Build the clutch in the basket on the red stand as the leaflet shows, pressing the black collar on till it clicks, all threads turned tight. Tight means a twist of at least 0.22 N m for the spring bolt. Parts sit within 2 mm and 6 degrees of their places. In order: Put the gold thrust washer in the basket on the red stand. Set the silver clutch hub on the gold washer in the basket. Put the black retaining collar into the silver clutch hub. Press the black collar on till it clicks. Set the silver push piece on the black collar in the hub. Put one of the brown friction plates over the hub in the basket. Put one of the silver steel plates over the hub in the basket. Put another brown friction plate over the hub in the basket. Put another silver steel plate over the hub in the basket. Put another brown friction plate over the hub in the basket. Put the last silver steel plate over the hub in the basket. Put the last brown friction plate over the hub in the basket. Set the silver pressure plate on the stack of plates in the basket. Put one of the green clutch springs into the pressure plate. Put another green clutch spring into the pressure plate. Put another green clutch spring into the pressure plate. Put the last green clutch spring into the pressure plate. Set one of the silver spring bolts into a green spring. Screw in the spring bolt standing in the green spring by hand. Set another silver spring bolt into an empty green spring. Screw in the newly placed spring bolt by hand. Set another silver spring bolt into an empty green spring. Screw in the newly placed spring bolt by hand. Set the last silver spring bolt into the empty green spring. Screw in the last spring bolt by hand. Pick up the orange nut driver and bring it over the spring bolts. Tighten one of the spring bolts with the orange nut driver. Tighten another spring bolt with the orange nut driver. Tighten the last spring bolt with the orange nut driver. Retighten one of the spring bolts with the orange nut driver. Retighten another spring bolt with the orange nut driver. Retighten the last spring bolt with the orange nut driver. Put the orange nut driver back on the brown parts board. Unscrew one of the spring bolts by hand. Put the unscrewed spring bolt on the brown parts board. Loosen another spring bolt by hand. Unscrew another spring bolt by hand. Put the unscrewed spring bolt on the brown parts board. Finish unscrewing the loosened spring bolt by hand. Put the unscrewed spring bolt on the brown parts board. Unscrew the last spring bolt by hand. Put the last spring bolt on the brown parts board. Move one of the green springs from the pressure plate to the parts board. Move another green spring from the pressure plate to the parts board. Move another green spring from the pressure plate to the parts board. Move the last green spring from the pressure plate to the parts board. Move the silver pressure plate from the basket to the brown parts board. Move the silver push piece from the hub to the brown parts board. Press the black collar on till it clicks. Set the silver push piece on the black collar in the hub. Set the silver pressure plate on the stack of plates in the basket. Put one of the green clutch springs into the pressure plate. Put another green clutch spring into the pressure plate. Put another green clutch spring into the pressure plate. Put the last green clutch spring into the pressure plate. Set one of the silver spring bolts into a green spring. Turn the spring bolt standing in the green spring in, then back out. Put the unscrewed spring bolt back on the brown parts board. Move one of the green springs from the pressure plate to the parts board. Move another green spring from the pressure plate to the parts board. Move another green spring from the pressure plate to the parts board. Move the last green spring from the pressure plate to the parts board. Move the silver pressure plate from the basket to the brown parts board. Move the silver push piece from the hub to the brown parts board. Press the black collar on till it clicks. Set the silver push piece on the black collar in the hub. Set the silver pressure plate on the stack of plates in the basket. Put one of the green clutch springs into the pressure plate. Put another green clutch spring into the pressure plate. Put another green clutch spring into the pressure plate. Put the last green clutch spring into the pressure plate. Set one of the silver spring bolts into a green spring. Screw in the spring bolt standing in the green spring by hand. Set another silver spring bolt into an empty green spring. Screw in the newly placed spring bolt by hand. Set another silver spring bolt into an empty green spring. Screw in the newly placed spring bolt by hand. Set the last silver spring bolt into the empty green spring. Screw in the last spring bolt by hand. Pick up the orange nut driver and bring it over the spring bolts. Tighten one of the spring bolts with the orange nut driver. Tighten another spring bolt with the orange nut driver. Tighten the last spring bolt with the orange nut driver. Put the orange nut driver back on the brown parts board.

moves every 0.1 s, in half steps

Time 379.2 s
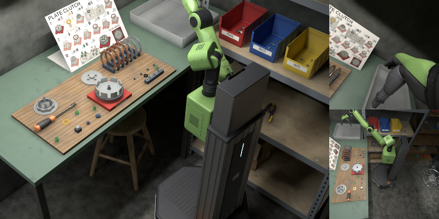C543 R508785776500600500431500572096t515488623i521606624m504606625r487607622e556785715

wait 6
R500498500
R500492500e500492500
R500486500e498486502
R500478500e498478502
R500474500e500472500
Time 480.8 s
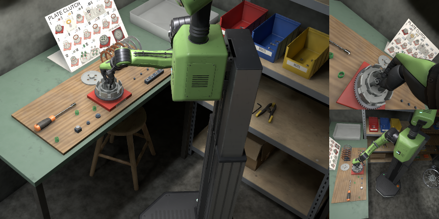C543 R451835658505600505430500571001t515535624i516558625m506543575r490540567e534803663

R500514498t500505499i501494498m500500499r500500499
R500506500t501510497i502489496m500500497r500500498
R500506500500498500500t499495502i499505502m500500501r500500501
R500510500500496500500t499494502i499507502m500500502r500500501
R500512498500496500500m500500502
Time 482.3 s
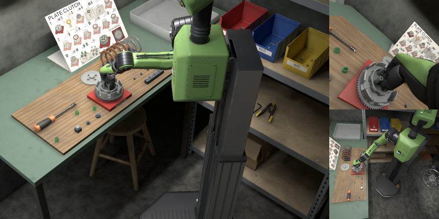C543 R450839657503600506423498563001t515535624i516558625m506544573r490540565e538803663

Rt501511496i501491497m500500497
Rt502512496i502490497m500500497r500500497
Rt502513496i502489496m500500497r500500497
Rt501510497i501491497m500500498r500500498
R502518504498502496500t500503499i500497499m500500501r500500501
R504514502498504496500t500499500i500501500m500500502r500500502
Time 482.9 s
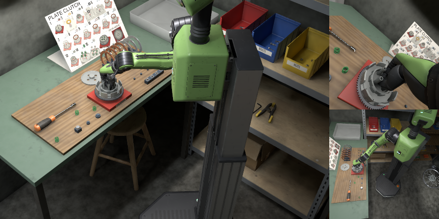C543 R450839657503600506423498564001t514535624i516558624m506544569r490540561e537803663

R502512504498504496500t500498500i500502500
R502506504498506496500t500498500i500502500
R502494504500508498500
R502478502500512500500t500499500i499503501
R500452500500516500500
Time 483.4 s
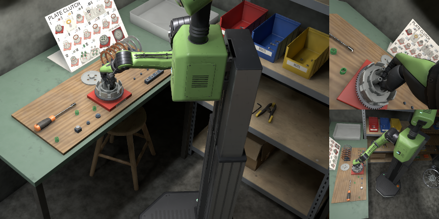C543 R451837658505600505427500568004t514533624i516560624m506544571r490540562e536803663

R500436500502520500500t500498500m500500501r500500502
R500440500502518500500t501498500i500501500m500500502r500500503
R498456500500514500500i500502501
R500478500500508500500m500500502
R500492500r500500501
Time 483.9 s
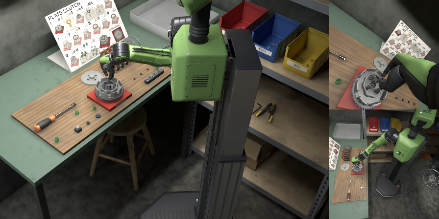C543 R451825657505600505437499578008t515531624i516563626m506544573r490540565e529803664

hold
hold
Rt500499501
Rt500495502i499506501
Rt500483503i499520502
Rt500469501i499533500
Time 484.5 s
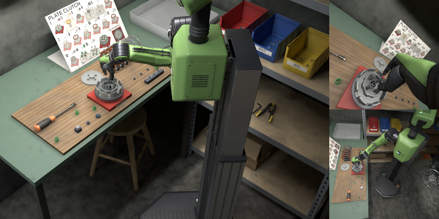C543 R451825657505600505437499578025t515520627i515577628m506544574r490540566e528803664

Rt500464498i500534497
Rt500474496i501522496
Ri501510497
hold
hold
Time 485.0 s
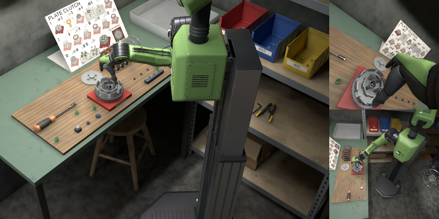C543 R451825657505600505437499578070t515488623i515602625m506544574r490540566e528803663

hold
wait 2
R492504494498496500500t500512501i499493500
R485508487498490500500t501516500i500488500
R476512471496480500500t500515497
R470514458494474500500t500511492i500489490
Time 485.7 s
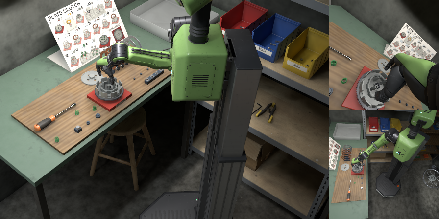C543 R447827654504600504430501571047t515505622i515590625m506544574r490540566e528804661

R465518446494468500500t501512484i501488482
R461520440494464500500t501509486i501490484
R460520436494462500500t500511490i501491491
R460522432494464500500t500506498i499500500
R460524430496464502500t500507498i501494498m500499499r500500499
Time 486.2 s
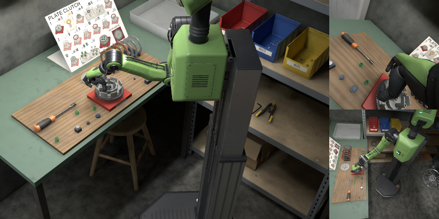C543 R437832638504600500411504546025t516520607i516576608m506544574r490540566e523812646

R460524426496462502500t500501500i500497500m500499500r500501500
R460524424496462504500t501502499i501495499r500500501
R461524420498464504500i500497501m500500501r500500501
R461524418498464502500t500502500
R461524416498464502500i500499500
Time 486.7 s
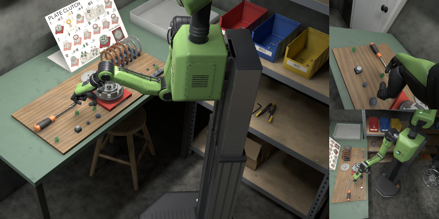C543 R427838618503600499401503514018t517523606i517570608m506543574r490540566e518816627

R463524420500466504500t500509498i501491497m500500498r500500498
R468522426500468504500t500501500i500499500m499500500r500500499
R477514443500476504500m500500501
R486510461500486502500i499504501m500500501r500500501
R493504480500494502500
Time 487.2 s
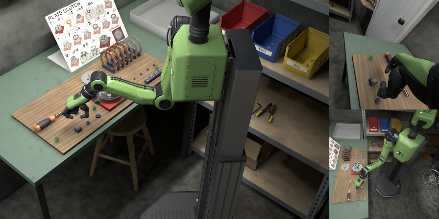C543 R420843604500600500400500493016t517525606i517569608m506543574r490540566e514816613

Ri500501500
R500500500500500500500
hold
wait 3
R502512496500498500500
R502526492
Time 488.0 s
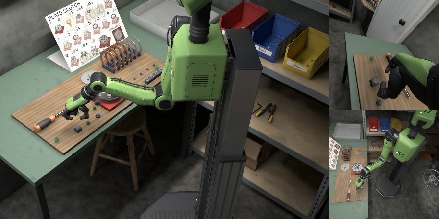C543 R420844603500600500400500492017t517525606i517569608m506543574r490540566e514816613

R503542488500496500500
R503546488500496500500
R503542490
R502528496
R502516498
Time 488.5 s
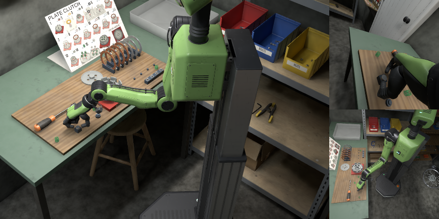C543 R421854601500600500401500490017t517525606i517569608m506543574r490540566e516817611

hold
R500500500
hold
Rt501505500i501495500
hold
Ri501495500
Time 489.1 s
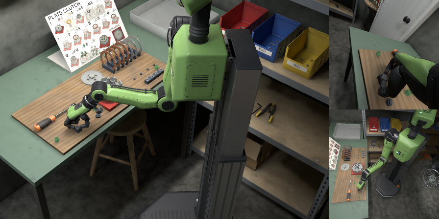C543 R421854601500600500401500490010t517529606i518565608m506543574r490540566e517817611

Rt500502500i500495500
Ri500495500
Rt500502500i500495500
Rt500503500i500500499
Rt500504500i500501500
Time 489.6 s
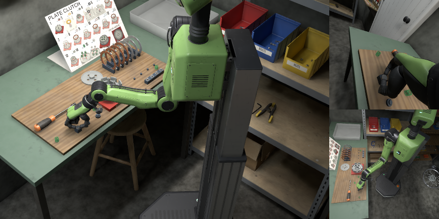C543 R421854601500600500401500490006t517531607i518561608m506543574r490540566e517817611

Rt500500499i500498499
Rt500501498i501494498m500500497r500500497
R500496500
R500486500t501503499m500500497r500500497
R500476500m500500497r500500497
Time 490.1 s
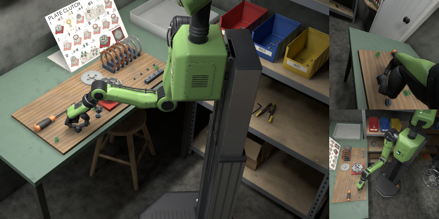C543 R421852601500600500401500490005t518532606i518560608m506543571r490540563e516817611

R502470502t500501499i500497499m500500497r500500497
R505470510500504500500m500500497
R509470526500508500500m500501498r500501499
R519472547500516500500
R530472570500526500500
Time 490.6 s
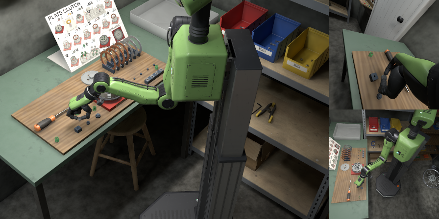C543 R424844608500600500400500498005t518532606i518560608m506544567r490541560e517817615

R539472584500532500500
R543472592502534500500
R543470592502536500500
R541470590504536500500
R541472588504536500500
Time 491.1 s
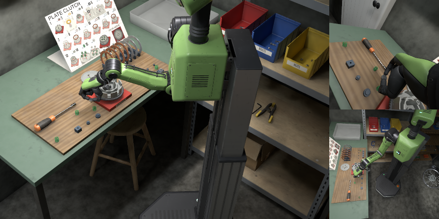C543 R434837630500600501404499529005t518532606i518560608m506544567r490541560e525815635

R541474586504536500500t500502499i501496498r500500499
R541474582506536500500t500503499i501495498m500500499
R541478580506536498500m500500498r500501498
R542484574506536498500
R544488568508532498500
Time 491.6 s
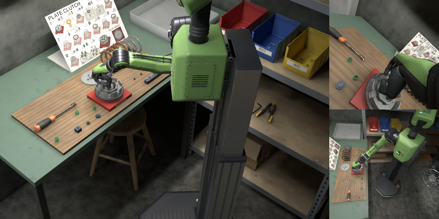C543 R445832651501600506418498558005t518532607i518560608m506544565r490542558e531807656

R541492554508526498500
R530496538506518498500t499502499
R517498521504510500500t499501499i500496499m500500501r500500501
R507498510502504500500m500500502r500499501
Rr500499502
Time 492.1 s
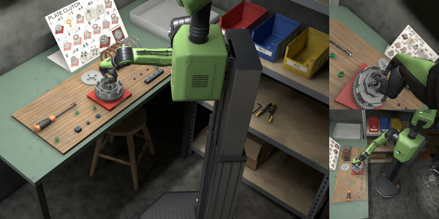C543 R451831658503600509425496567005t517532607i518560609m506544567r490542559e535801665

Ri501497498
hold
hold
R498510500500496498500
R498522498500492498500
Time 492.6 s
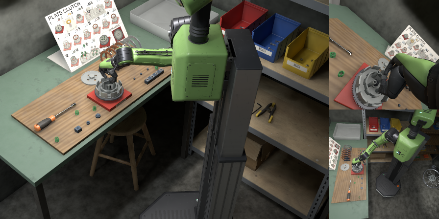C543 R451832658504600509424497565005t517532607i518560608m506544567r490541560e535801665

R500526498500490500500
R502524498500490502500
R500516500
R500506500500498500500
hold
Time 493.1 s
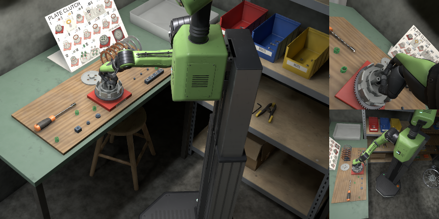C543 R451836658503600509421497561005t517532607i518560608m506544567r490541560e538801665

hold
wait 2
R500502500
R500506500500498500500
R500508498500496500500
R500510498
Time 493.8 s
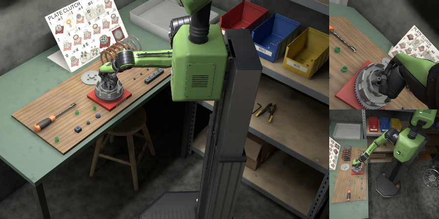C543 R451837658503600509420497560005t517532607i518560608m506544567r490541560e538801665

R500508500500498500500
R500508500500498500500
hold
R500506502t500502499i500496498m500500501
Ri500496498
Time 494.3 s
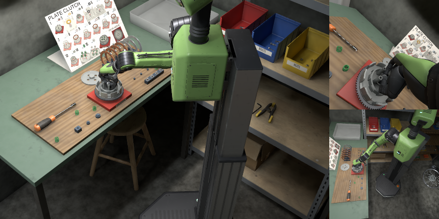C543 R451838657502600509419497559005t517532606i518560608m506544567r490541560e539801665

Rt501502499m500500499r500500499
Rt501503499i501496498m500500498r500501498
hold
Rm500500498
Rr500500499
